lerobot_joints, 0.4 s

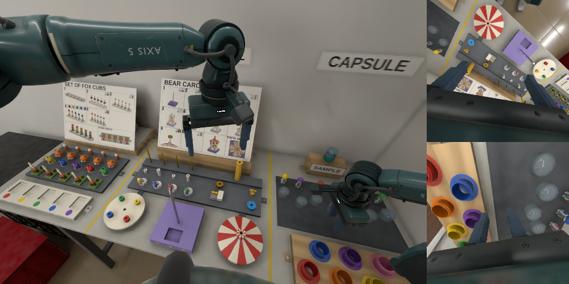R joints 43 86 -75 114 -112 68 -40, 307 -435 89, -4 -11 -99, 96 -27 -1, 35. L joints 111 1 -96 83 -69 87 -100, 409 -77 361, 0 0 -100, 0 100 0, 110. Torso joints 494. Base. Head -10 40. Camera 113 -15 629, 75 -13 -64, -17 -98 0
{"right_j1.pos": 43.2, "right_j2.pos": 85.9, "right_j3.pos": -75.3, "right_j4.pos": 114.4, "right_j5.pos": -111.9, "right_j6.pos": 67.8, "right_j7.pos": -40.3, "right_grip.pos": 32, "left_j1.pos": 110.9, "left_j2.pos": 1.3, "left_j3.pos": -95.8, "left_j4.pos": 83.2, "left_j5.pos": -68.7, "left_j6.pos": 87.5, "left_j7.pos": -99.6, "left_grip.pos": 100, "t1.pos": 494.3, "forward.pos": 0.0, "left.pos": 0.0, "turn_left.pos": 0.0, "pan.pos": -10.0, "tilt.pos": 40.0}

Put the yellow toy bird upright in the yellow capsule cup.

{"right_j1.pos": 51.9, "right_j2.pos": 68.4, "right_j3.pos": -74.2, "right_j4.pos": 98.4, "right_j5.pos": -113.9, "right_j6.pos": 79.4, "right_j7.pos": -47.2, "right_grip.pos": 32, "left_j1.pos": 110.8, "left_j2.pos": 1.3, "left_j3.pos": -95.8, "left_j4.pos": 83.2, "left_j5.pos": -68.7, "left_j6.pos": 87.4, "left_j7.pos": -99.6, "left_grip.pos": 100, "t1.pos": 494.5, "forward.pos": 0.0, "left.pos": 0.0, "turn_left.pos": 0.0, "pan.pos": -10.1, "tilt.pos": 40.0}
